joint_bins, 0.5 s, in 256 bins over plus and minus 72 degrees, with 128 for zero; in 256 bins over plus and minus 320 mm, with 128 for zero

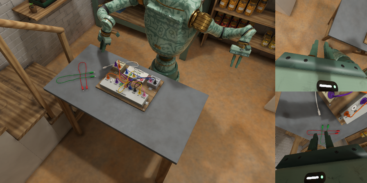R joints 60 47 -53 119 102 -133 -54, 476 -252 195, 32 -12 -94, 37 93 0, 23. L joints -45 9 103 138 131 -126 26, 59 533 239, 48 18 -86, 34 -94 0, 20. Torso joints 364. Base. Camera 1137 643 1195, -44 -38 -81, -65 76 0

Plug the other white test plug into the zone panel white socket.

98 121 132 116 81 159 100 53 128 128 128 128 128 128 128 46 128 128 128 128
